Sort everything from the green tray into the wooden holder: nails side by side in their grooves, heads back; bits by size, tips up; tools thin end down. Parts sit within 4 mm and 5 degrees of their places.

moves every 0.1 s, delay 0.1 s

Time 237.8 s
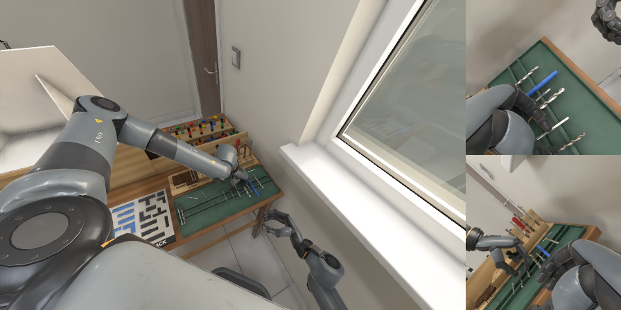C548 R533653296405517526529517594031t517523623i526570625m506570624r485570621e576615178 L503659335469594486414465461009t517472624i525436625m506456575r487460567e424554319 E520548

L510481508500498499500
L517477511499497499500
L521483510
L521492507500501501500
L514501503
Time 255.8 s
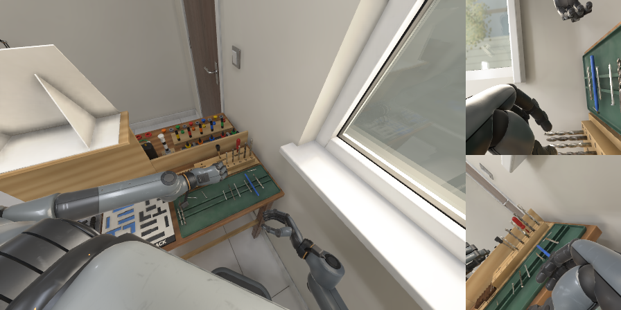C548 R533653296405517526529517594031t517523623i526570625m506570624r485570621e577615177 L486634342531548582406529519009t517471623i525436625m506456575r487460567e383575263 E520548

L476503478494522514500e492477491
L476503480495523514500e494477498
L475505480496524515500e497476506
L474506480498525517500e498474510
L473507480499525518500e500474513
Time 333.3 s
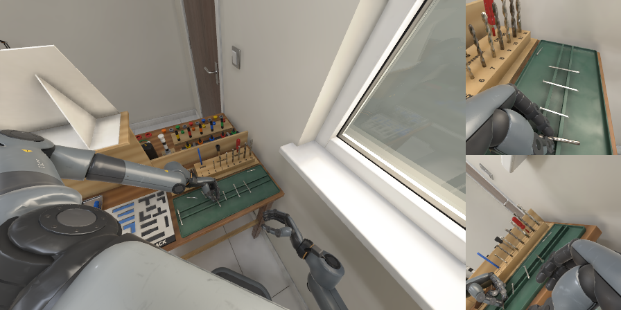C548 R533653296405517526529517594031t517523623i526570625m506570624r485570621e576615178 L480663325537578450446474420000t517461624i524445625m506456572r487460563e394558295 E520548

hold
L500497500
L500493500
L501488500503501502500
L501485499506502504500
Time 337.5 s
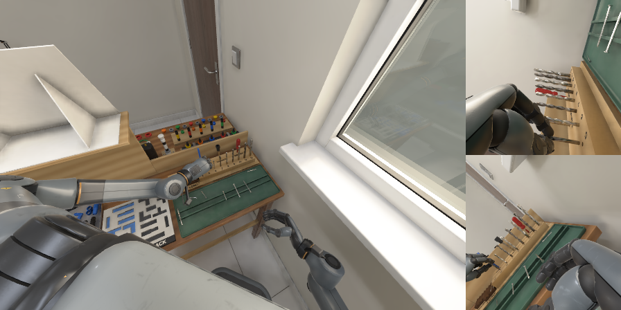C548 R533653296405518526529517594031t517523623i526570625m506570624r485570621e577615177 L469645358500562578416542466000t517461623i524445625m506456569r487459562e387572278 E520548

L500502500
L500502500
L500502500
L500503500
L501503500
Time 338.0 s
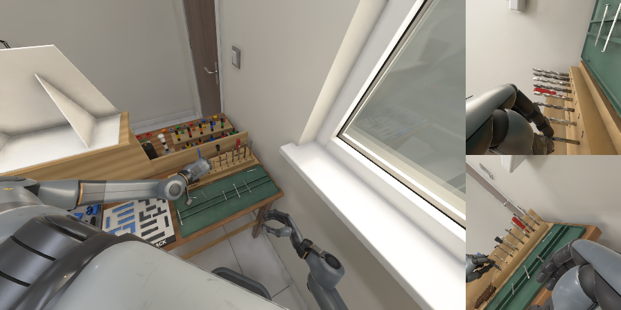C548 R533653296405518526529517594031t517523623i526570625m506570624r485570621e577615177 L469646358500562578416542466000t517461623i524445625m506456569r487459562e387572278 E520548

L501503500500500501500
L500503500500500502500
L501504500500500502500
L501505500500500502500e502501503
L501505500
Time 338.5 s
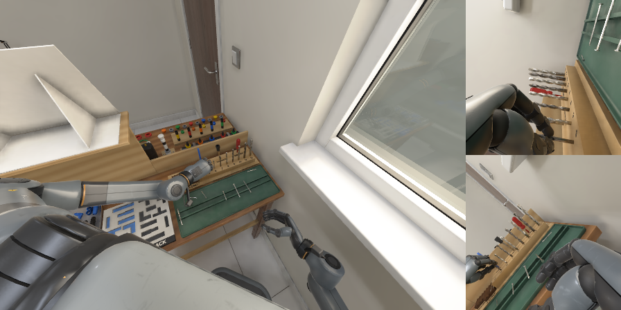C548 R533653296405518526529517594031t517523623i526570625m506570624r485570621e577615177 L469649358498562578415540466000t517461623i524445625m506456569r487459562e388574278 E520548

L500505500500500501500
L500505499
L500504500
L500505500
L500505500
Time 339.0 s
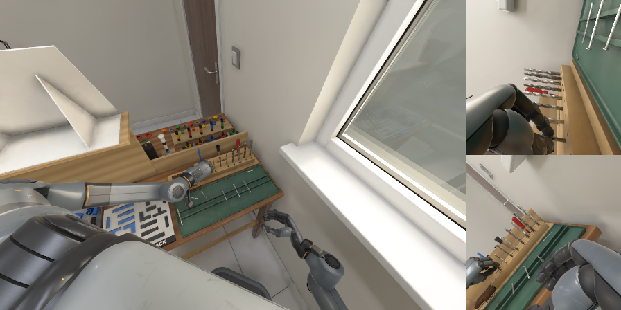C548 R533653296405518526529517594031t517523623i526570625m506570624r485570621e577615178 L469652358497562578414539466000t517461623i524445625m506456569r487459562e388576279 E520548

L500504500
hold
L500502500t502497499
Lt501499500i500501500
Lt500501500i500499500
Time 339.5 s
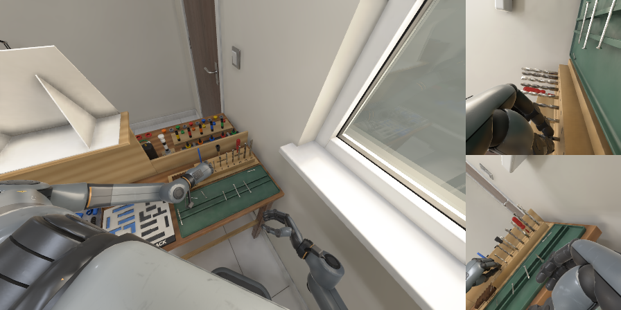C548 R533653296405518526529517594031t517523623i526570625m506570624r485570621e577615178 L469653358497562578414539466000t517461623i524445625m506456569r487459562e389577279 E520548

Li500499500
Lt499502500i500498500
Lt500503500i500498500
Lt500505500i500495500
Lt500505500i500496500m500500503r500501502
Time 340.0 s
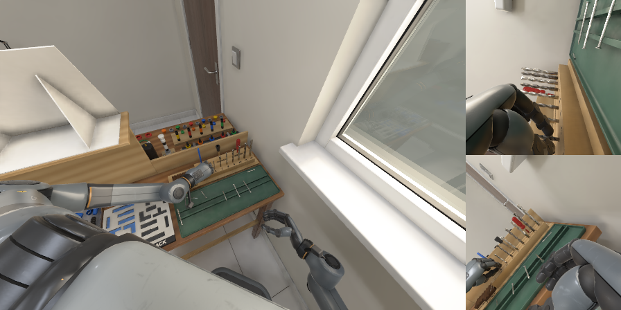C548 R533653296405518526529517594031t517523623i526570625m506570624r485570621e577615178 L469653358497562578414539466000t516464624i524442625m506456569r487459562e389577279 E520548

Lt500504500m500500504r500501504
Lm500500505
Lr500500503
hold
hold
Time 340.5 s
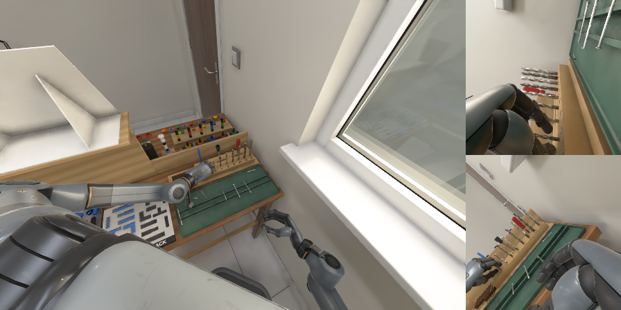C548 R533653296405518526529517594031t517523623i526570625m506570624r485570621e577615178 L469653358497562578414539466004t516468624i525439625m506456574r487460566e389577279 E520548

hold
hold
L501495496t500503500i500497500
L500490490
L496485481498497497500
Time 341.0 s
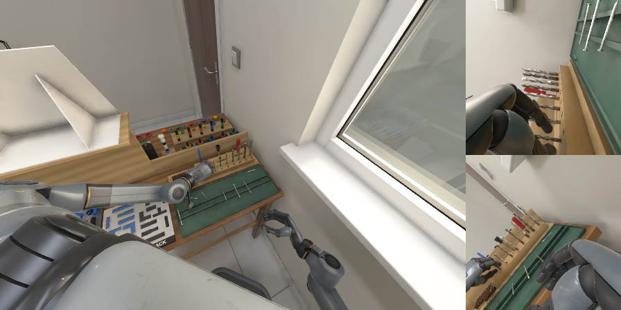C548 R533653296405518526529517594031t517523623i526570625m506570624r485570621e577615177 L469652357497562578414539466006t516469624i525438625m506456574r487460566e389577279 E520548

L491482472495493493500
L485483463491488488500
L479487458488484484500
L476492457487483482500
L475496459486482482500e493467491
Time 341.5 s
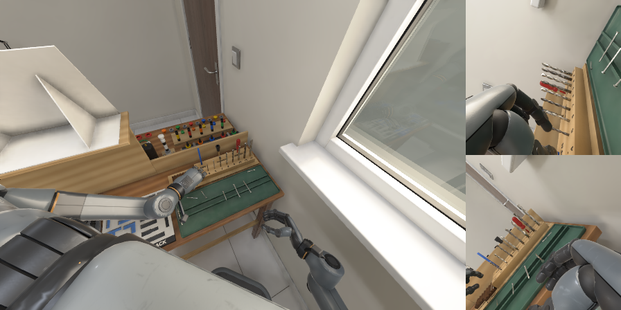C548 R533653296405517526529517594031t517523623i526570625m506570624r485570621e577615178 L462644338497574567432547444008t516471624i525436625m506456574r487460566e383564272 E520548

Re501501501 L473500460485481483500e497467496
L472503460484480484500
L474507462485480486500
L476510465486481488500
L480513471489483491500
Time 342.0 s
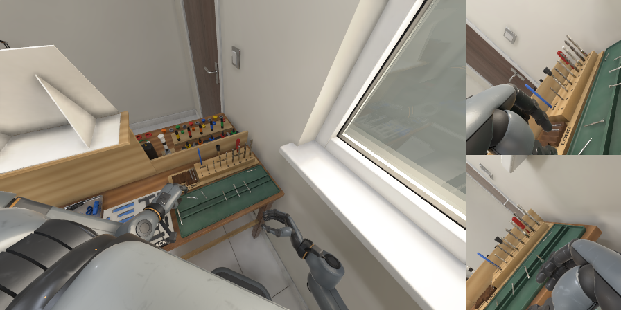C548 R533653296405517526529517594031t517523623i526570625m506570624r485570621e577615178 L448646316501590543472542414009t516471624i525436625m506456574r487460566e381547269 E520548

L486514479492486494500
L493513488495492497500
L497510494498497499500
L500505498
hold
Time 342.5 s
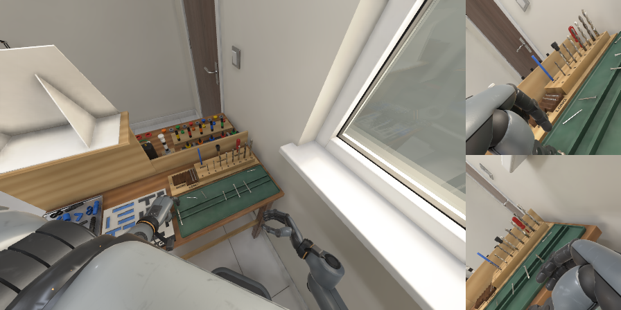C548 R533653296405518526529517594031t517523623i526570625m506570624r485570621e577615178 L442652307502594534491534406009t516471624i525436625m506456574r487460566e380549266 E520548

hold
hold
L500506500
L500512500500499500500
L500514500
L500514500
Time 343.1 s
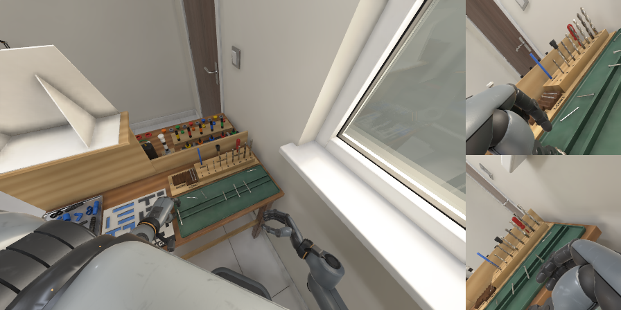C548 R533653296405518526529517594031t517523623i526570625m506570624r485570621e577615177 L442654307502594534491534406009t516471624i525436625m506456574r487460566e379553264 E520548

L500511499
L500506499
L501502501
L503501502
L505500502
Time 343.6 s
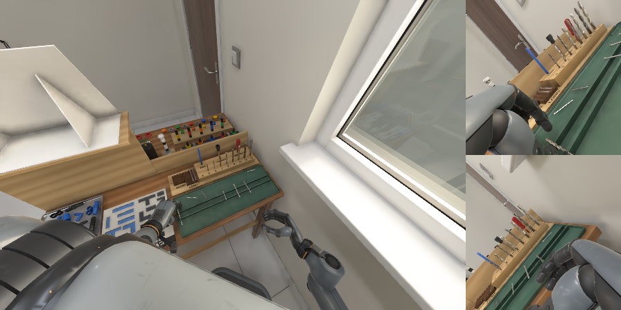C548 R533653296405518526529517594031t517523623i526570625m506570624r485570621e577615178 L443659307502594534491534406009t516471624i525436625m506456574r487460566e379559262 E520548

L506500503
L506500503
L506500503
L506499503
L507499503
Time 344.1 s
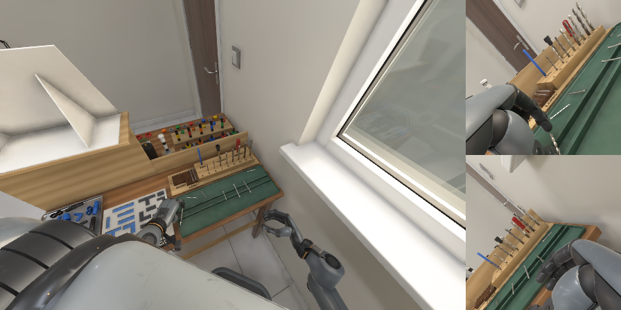C548 R533653296405518526529517594031t517523623i526570625m506570624r485570621e577615178 L446660309502594534491534406009t516471624i525436625m506456574r487460566e379561261 E520548

L507500503
L506500503
L505500503
L504500502
L503500501
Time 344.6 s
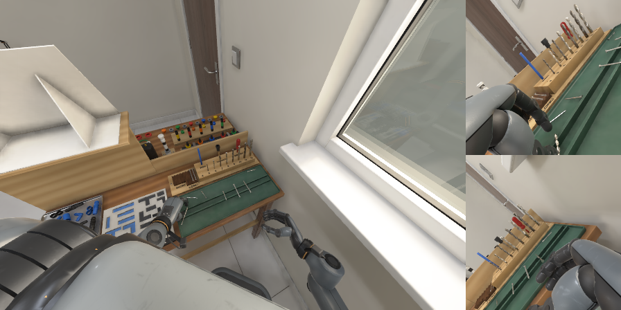C548 R533653296405518526529517594031t517523623i526570625m506570624r485570621e577615177 L449659311502594534491534406009t516471624i525436625m506456574r487460566e380565261 E520548

L502500501
hold
hold
hold
hold
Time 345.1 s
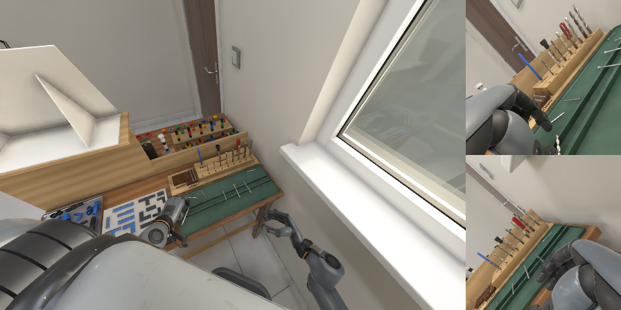C548 R533653296405518526529517594031t517523623i526570625m506570624r485570621e577615177 L450660311502594534491534406009t516471624i525436625m506456574r487460566e380566260 E520548

hold
hold
hold
L501495499
L503489499
L508481501501500500500e499489507
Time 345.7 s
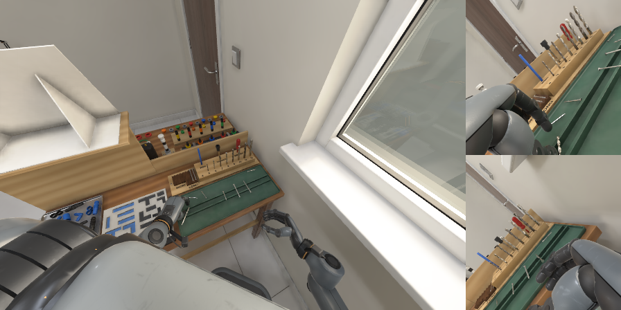C548 R533653296405518526529517594031t517523623i526570625m506570624r485570621e577615177 L450658311502594534491534406009t516471624i525436625m506456574r487460566e380565261 E520548

L512477503
L513484505
L511495506499501501500
L505502504
L499505501499500500500
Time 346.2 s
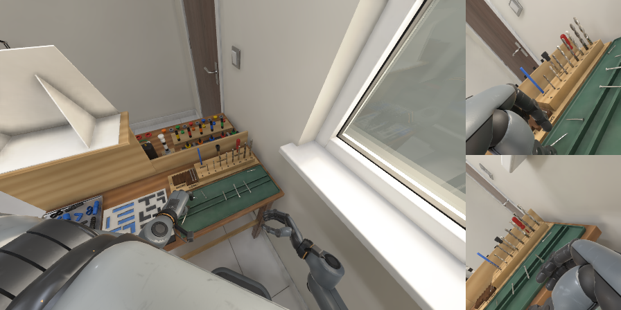C548 R533653296405517526529517594031t517523623i526570625m506570624r485570621e577615178 L456651313502594534490534406009t516471624i525436625m506456574r487460566e380563263 E520548

hold
hold
hold
L500507500
L500513500
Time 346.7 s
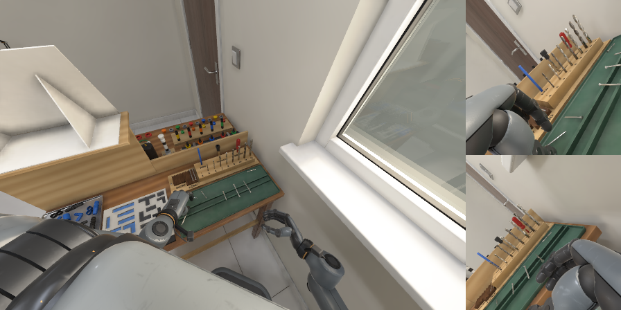C548 R533653296405518526529517594031t517523623i526570625m506570624r485570621e577615178 L455653313502594533491533406009t516471624i525436625m506456574r487460566e380564263 E520548

L500515500501500499500
L500514500
L500511500
L500507500
L499503500
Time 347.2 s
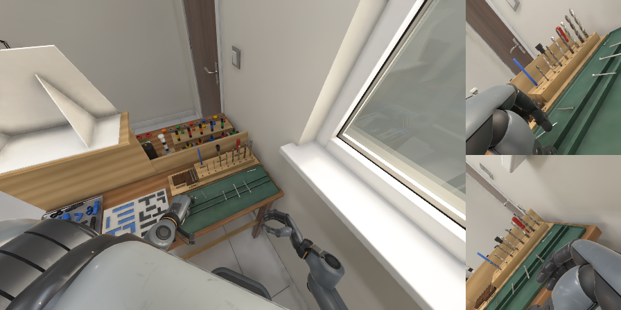C548 R533653296405518526529517594031t517523623i526570625m506570624r485570621e577615178 L455660313502594534491534406009t516471624i525436625m506456574r487460566e381571261 E520548

L497501501
L495500501
L494500501
L494499501
L495499501
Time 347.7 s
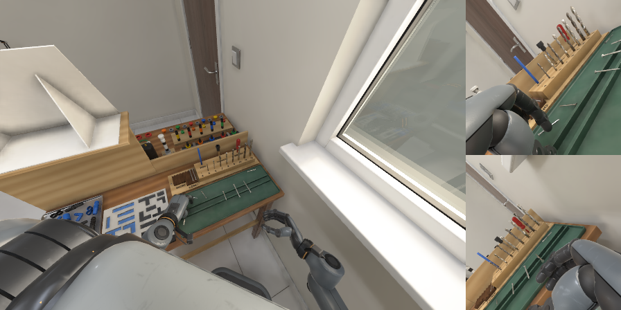C548 R533653296405518526529517594031t517523623i526570625m506570624r485570621e577615178 L453660313502594534491534406009t516471624i525436625m506456574r487460566e381569261 E520548

hold
L499500500
L499500500
hold
hold
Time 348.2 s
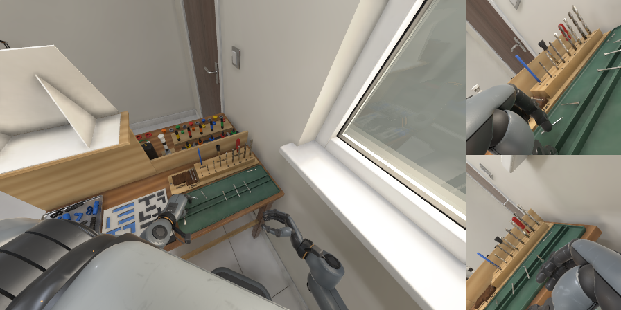C548 R533653296405518526529517594031t517523623i526570625m506570624r485570621e577615178 L452660314502594534491534406009t516471624i525436625m506456574r487460566e380568261 E520548

hold
Le499504490
Le498508478
L500500500e499512470
Le501514466
Le503515463
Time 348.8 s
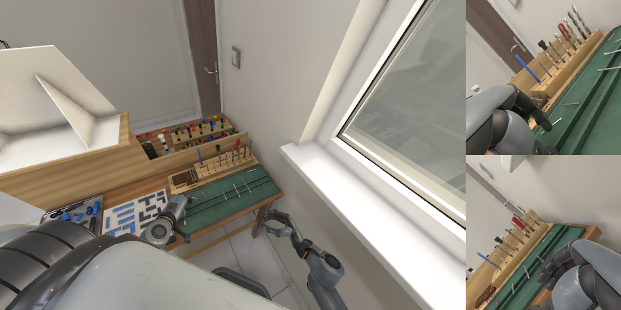C548 R533653296405518526529517594031t517523623i526570625m506570624r485570621e577615177 L452660314502594534491534406009t516471624i525436625m506456574r487460566e380571253 E520548

Le506516461
Le509517459
Le513518458
Le517518458
L500500500e520517461
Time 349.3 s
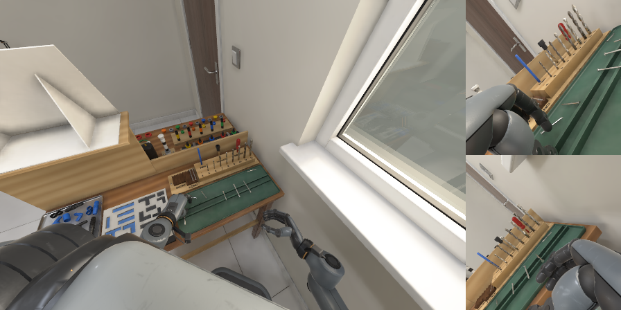C548 R533653296405518526529517594031t517523623i526570625m506570624r485570621e577615177 L452660314502594534491534406009t516471624i525436625m506456574r487460566e384580232 E520548

Le515512474
L500500500
L500500500500500500500
L500500500
hold
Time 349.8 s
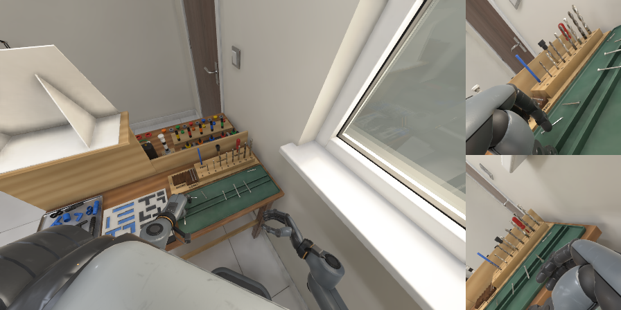C548 R533653296405517526529517594031t517523623i526570625m506570624r485570621e577615178 L452660314502594534491534406009t516471624i525436625m506456574r487460566e389585221 E520548

L500499500
L502496502
L503493503499502499500
L502491504496507495500
L500491504492512491500
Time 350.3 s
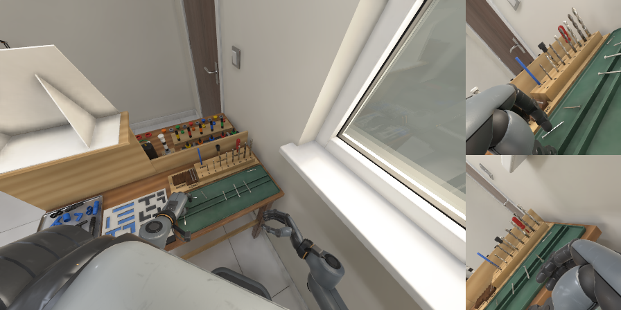C548 R533653296405518526529517594031t517523623i526570625m506570624r485570621e577615178 L453658315505595532489533406008t516471624i525436625m506456574r487460566e389584222 E520548

L498492504489516489500
L497493503488519488500
L496495502487520488500
L496496501486520489500
L496497501485521491500
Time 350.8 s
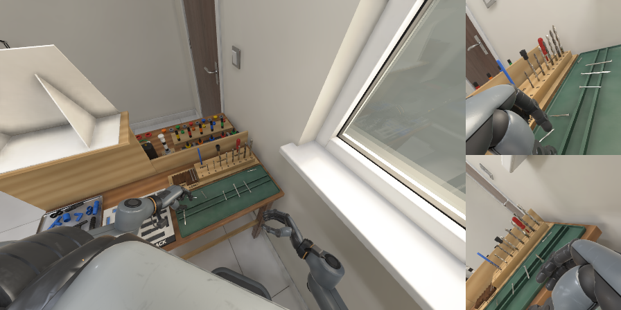C548 R533653296405517526529517594031t517523623i526570625m506570624r485570621e577615178 L452654315531595505463517409009t516471624i525436625m506456574r487460566e380568233 E520548

L496499501485521492500
L496500501484522493500
L496501500484522495500
L496502500485521498500e507496545
L496503500486519499500e508505536
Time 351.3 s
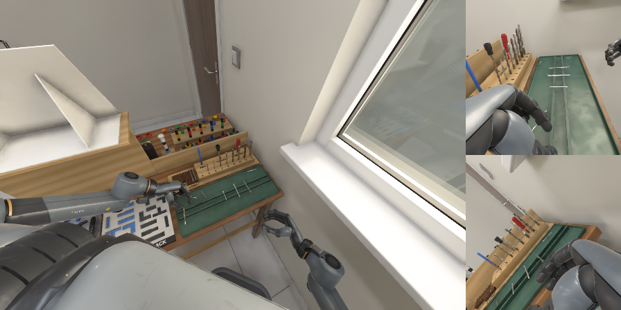C548 R533653296405518526529517594031t517523623i526570625m506570624r485570621e577615177 L450654314536586464431499428009t516471624i525436625m506456574r487460566e378558257 E520548

L495504499488515501500e507508526
L496504499491512502500t501496500i500503500
L498503499494508501500t501497499i500503499
L499503499497505501500t501494499i500506499m500500498r500500498
Lt500499500i500501500m500500501r500500501
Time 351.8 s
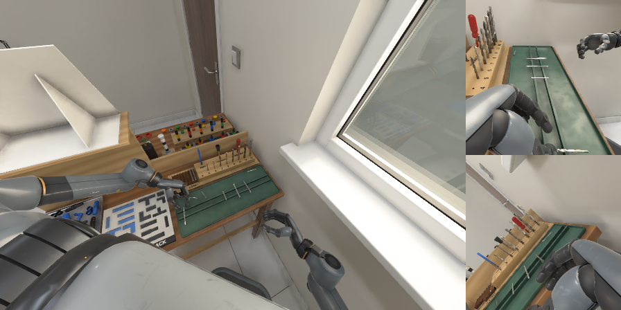C548 R533653296405518526529517594031t517523623i526570625m506570624r485570621e577615177 L448655313525578442416487447004t517468623i525439624m506456574r487460566e382562270 E520548

Lt500497499i500503499m500500499r500500499
Lt499501501i500500501m500500501r500500501
Lt500499500i500501500
L500501500t500498499i500503499m500500498r500500498
L501504498t500501500i500499500m500500501r500500501
L502507496499500499500t500501501i500499501r500500501
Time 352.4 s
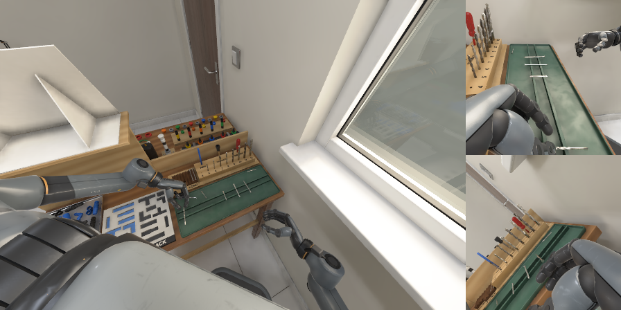C548 R533653296405518526529517594031t517523623i526570625m506570624r485570621e577615177 L448656313523578442416486448000t517465623i524442624m506456573r487460565e382563271 E520548

L502509493i500498501
L502511492500499500500
L502511494
L501510497
L500507500
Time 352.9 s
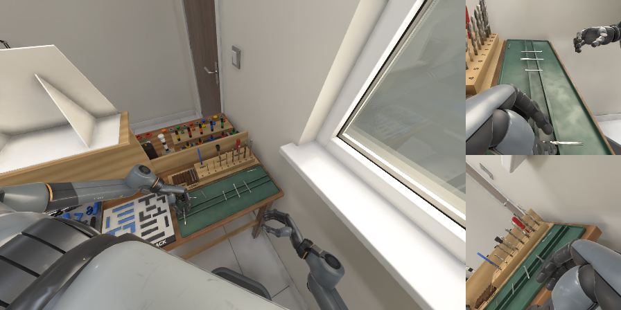C548 R533653296405518526529517594031t517523623i526570625m506570624r485570621e577615178 L449661310525577441416487447002t517467624i525441625m506456575r487460567e382566270 E520548

L500505500
hold
L500500500500499501500t500496500i500502500
L500499500499495504500t500494500i500505500
L500500500497490507500t500494500
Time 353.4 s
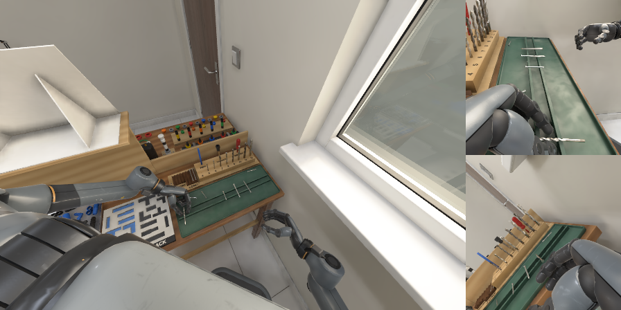C548 R533653296405518526529517594031t517523623i526570625m506570624r485570621e577615178 L449663310524577442417485446000t517465624i525441625m506456575r487460567e383568270 E520548

L500500499497487509500t500494500i500505500
L499499499498488509500i500505500
L499499500499492506500t500497499i500503499m500500499r500500499
L500500500t501496498i500504498m500500497r500500497
Lt501492498i500506498
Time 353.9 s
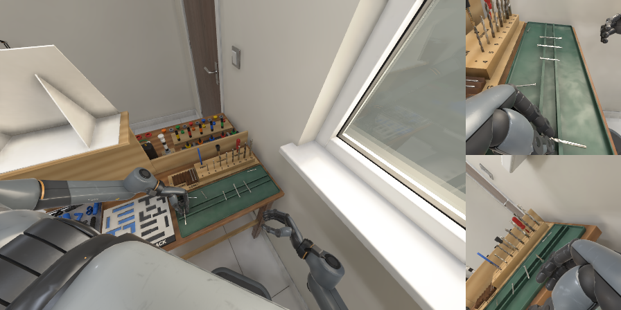C548 R533653296405517526529517594031t517523623i526570625m506570624r485570621e577615178 L448663310524579443431473433000t516461624i524446625m506456575r487460566e382560271 E520548

Lm500500497r500500497
Li499507498m500500497r500500497
hold
L501499500
L502495502501501500500
